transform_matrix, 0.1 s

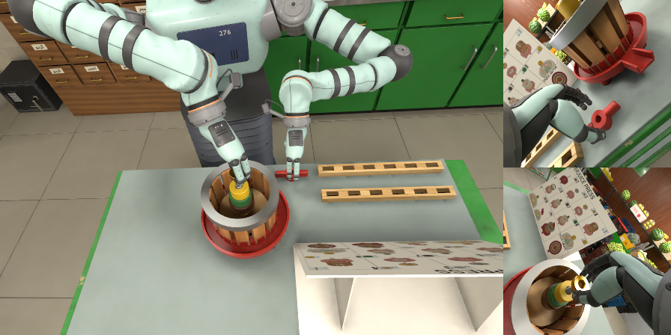R 556 9 234, 0 -1 -100, 94 34 -1, 24, tips 13 20 104, 20 57 105, 5 56 105. L 443 149 57, 0 0 -100, -99 17 0, 48, tips 13 -9 105, 21 -69 106, 6 -70 106. Base. Camera 892 25 686, -60 2 -80, 15 98 -8
right matrix: -0.344 0.939 -0.004 0.556 0.939 0.344 -0.007 0.009 -0.006 -0.006 -1.000 0.234; gripper: 0.024; thumb: 0.013 0.020 0.104; index: 0.020 0.057 0.105; middle: 0.005 0.056 0.105
left matrix: -0.172 -0.985 -0.002 0.443 -0.985 0.171 0.002 0.149 -0.002 0.002 -1.000 0.057; gripper: 0.048; thumb: 0.013 -0.009 0.105; index: 0.021 -0.069 0.106; middle: 0.006 -0.070 0.106
base: 0.000 0.000 0.000

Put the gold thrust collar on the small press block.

right matrix: -0.345 0.939 0.000 0.556 0.939 0.345 -0.005 0.007 -0.005 -0.001 -1.000 0.232; gripper: 0.010; thumb: 0.013 0.032 0.102; index: 0.019 0.051 0.104; middle: 0.005 0.051 0.104
left matrix: -0.172 -0.985 -0.002 0.443 -0.985 0.172 0.004 0.149 -0.003 0.002 -1.000 0.057
